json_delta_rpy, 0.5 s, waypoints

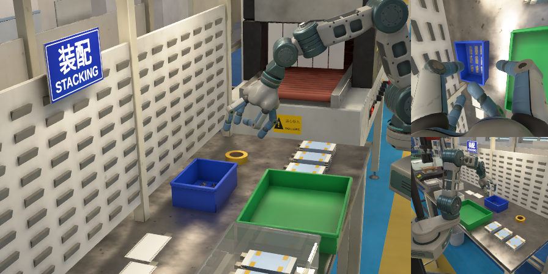R 391 530 224, 27 35 -90, -96 7 -26, 21, tips 0 -56 157, 60 0 158, 0 -16 129, -60 0 158. Camera -1061 1269 798, 87 -36 -34, -40 -92 -3

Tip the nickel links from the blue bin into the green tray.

{"arm": {"position": {"x": 4.9, "y": 16.5, "z": -51.2}, "rotation": {"roll": -11.3, "pitch": -8.7, "yaw": 29.5}, "thumb": {"thumb_x": 0.0, "thumb_y": 0.2, "thumb_z": -0.1}, "index": {"index_x": 0.1, "index_y": 0.0, "index_z": 0.5}, "middle": {"middle_x": 0.0, "middle_y": -0.3, "middle_z": 0.1}, "ring": {"ring_x": -0.1, "ring_y": 0.0, "ring_z": 0.5}}}
